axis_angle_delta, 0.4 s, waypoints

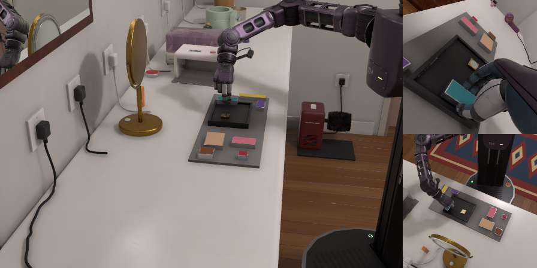R 504 -256 47, -2 2 -100, 35 94 2, 23, tips 13 22 105, 20 57 105, 5 57 105, -8 36 47, -18 35 43. Base. Camera 882 1332 735, -16 -88 -45, -98 17 1

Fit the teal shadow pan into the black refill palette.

position: 0.1 -0.3 -0.6; rotation: -0.18 -0.94 -0.28 0.1; gripper: 0.8; thumb: 0.1 1.2 -0.3; index: -0.1 -0.8 -0.2; middle: 0.0 -0.5 -0.2; ring: 0.0 0.0 0.0; little: 0.0 0.0 0.0
base: 0.0 0.0 0.0
